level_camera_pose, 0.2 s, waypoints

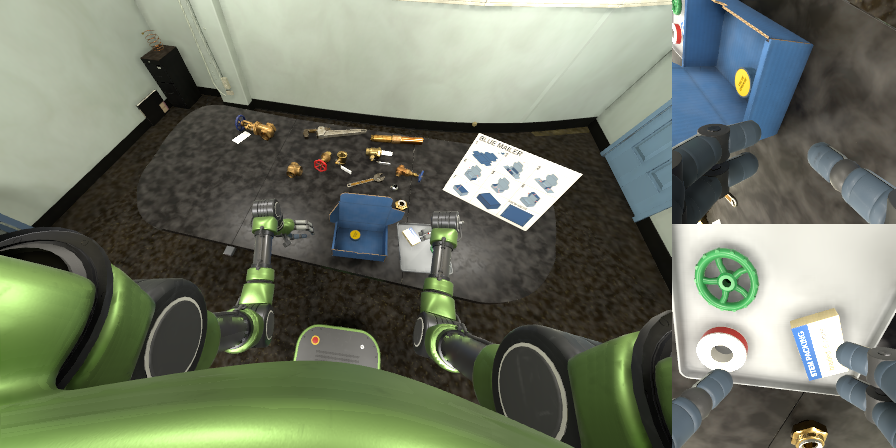R 403 835 433, -7 97 24, -97 -1 -23, 66, tips 0 -42 145, 12 41 147, -12 41 147. L -118 819 431, 70 69 16, -68 72 -15, 30, tips 0 24 146, 12 -23 147, -12 -24 147. Base. Camera 1695, 0 87 50, 100 0 0
R601709358493597524403499477066t500500500i500500500m500500500 L470705358570569516432572485030t500500500i500500500m500500500 B500500500

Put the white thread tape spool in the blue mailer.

R615712366487597522414500450066
